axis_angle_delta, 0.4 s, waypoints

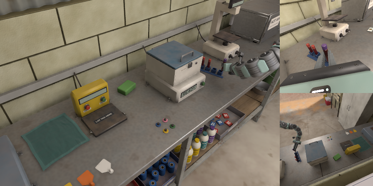R 467 -359 101, -7 -90 -43, -100 8 0, 14. Base. Camera 1145 771 855, -8 -77 -64, -99 11 0

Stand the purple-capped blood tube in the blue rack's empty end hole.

position: -0.8 -1.4 -1.1; rotation: -0.92 0.10 0.37 2.7; gripper: 0.9
base: 0.0 0.0 0.0
